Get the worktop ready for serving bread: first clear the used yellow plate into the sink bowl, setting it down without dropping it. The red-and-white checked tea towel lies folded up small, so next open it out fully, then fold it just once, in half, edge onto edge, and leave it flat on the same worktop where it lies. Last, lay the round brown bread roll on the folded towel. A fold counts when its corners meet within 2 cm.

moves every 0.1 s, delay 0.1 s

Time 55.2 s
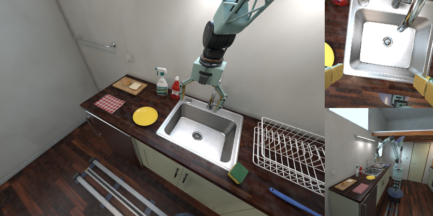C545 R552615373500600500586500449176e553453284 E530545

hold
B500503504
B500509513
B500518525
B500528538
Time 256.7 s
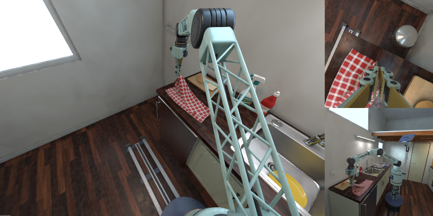C548 R537650492500600500562500578002e546535378 E519548

R515486503500504500500
R521483504500504500500
R524487507500504500500
R526495510
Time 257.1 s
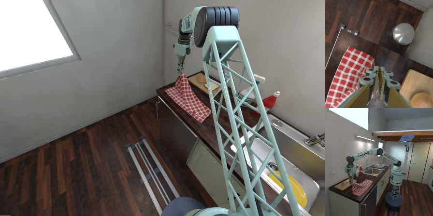C548 R544645493500600500566500575002e549534378 E519548

R526504511500501500500
R522513511
R516517509
R509518507
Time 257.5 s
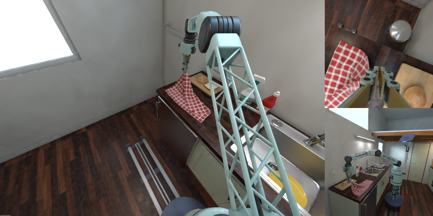C548 R555648498499600499568501574002e556543382 E519548

R505517505
R502510502
hold
hold
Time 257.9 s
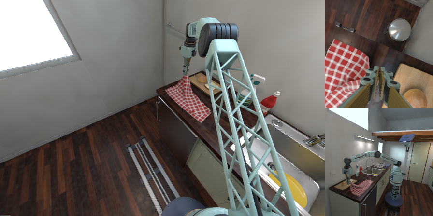C548 R556653499500600500568500574002e556546383 E519548

hold
R500501500
hold
hold
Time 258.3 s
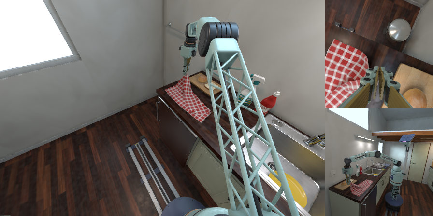C548 R556653499500600500568500574002e556545383 E519548

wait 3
R488497499500498500500
R475494498500496500500
R466492496500495499500
R463494495500494499500
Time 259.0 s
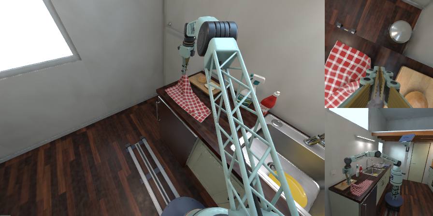C548 R551651499499600500566500575002e554544383 E519548

R463498495499493500500
R462503494499492501500
R463509493499492501500
R464513491500493501500
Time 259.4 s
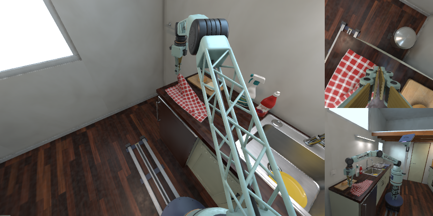C548 R533651496500600500556500583002e542542381 E519548

R466516491500493501500
R468518490500492501500
R470520490500493500500
R473521490501494500500
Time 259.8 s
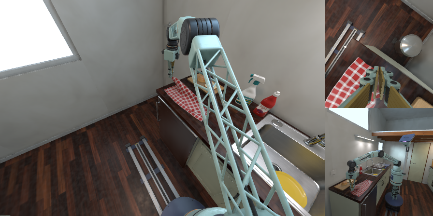C548 R520657493500600500548500588002e536542380 E519548

R476523490501494500500
R479522491500494501500
R483523492500495501500
R487523492500496501500
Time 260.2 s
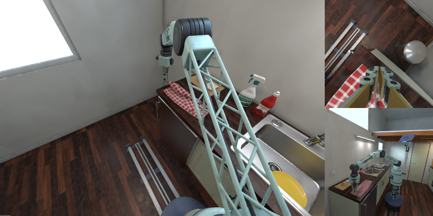C548 R509668488501600500539500592002e528543379 E519548

R491520494500497501500
R493517495
R495511497500499500500
hold
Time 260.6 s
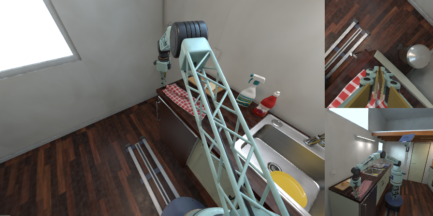C548 R505676486500600500536500593002e527544380 E519548

hold
hold
hold
hold
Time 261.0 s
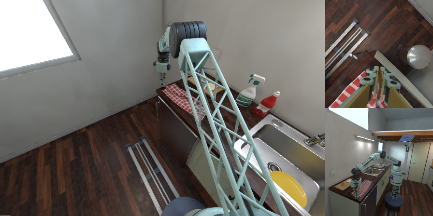C548 R505677485500600500536500593002e526544380 E519548

R495497497500499500500
R490494495500498500500
R487497493500498500500
R488503493
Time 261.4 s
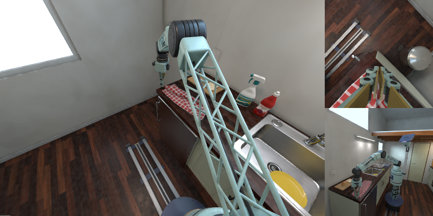C548 R502675484500600500534500594002e525543379 E519548

R490507494500499500500
R491507495500498500500
R495505497
R498502499
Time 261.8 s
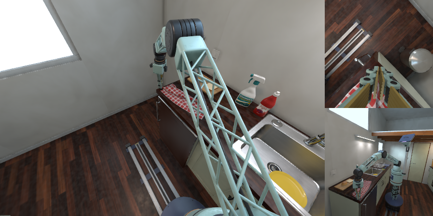C548 R498678481501600500532499595002e522542378 E519548

hold
hold
hold
hold
R499503500500500500510
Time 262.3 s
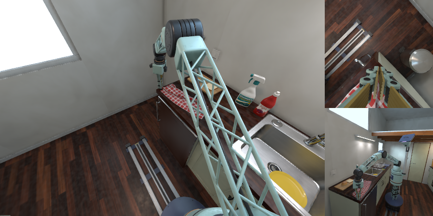C548 R498678481500600500532500595002e522542378 E519548

R499505499500500500532
hold
R499498500500500500529
R500488501
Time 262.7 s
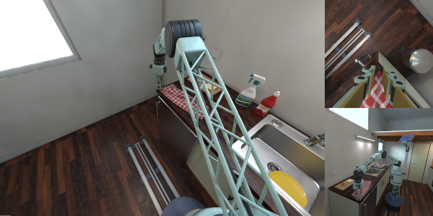C548 R497679481500600500532500595028e522543378 E519548

R501480500500500500503
R504471497
R508468492
R518471482
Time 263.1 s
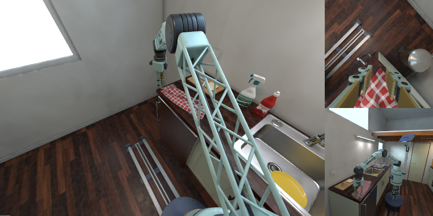C548 R499668480500600501532499595038e523534375 E519548

R528479471499501500500
R535486464
R537490462499501500500
R537490461498501500500
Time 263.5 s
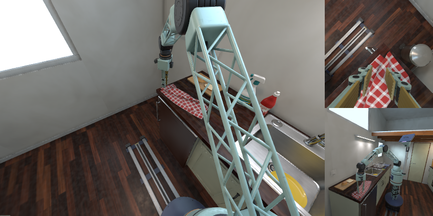C548 R512661466500600502533498594038e531515366 E519548

R537491461498502500503
R537493461
R537495461
R537497461497501499500
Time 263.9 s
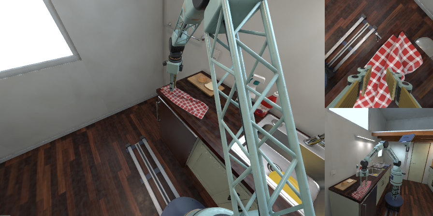C548 R528658449499600502535498594041e541500356 E519548

R537500461
R537503462
R537506462498501499500
R537508462
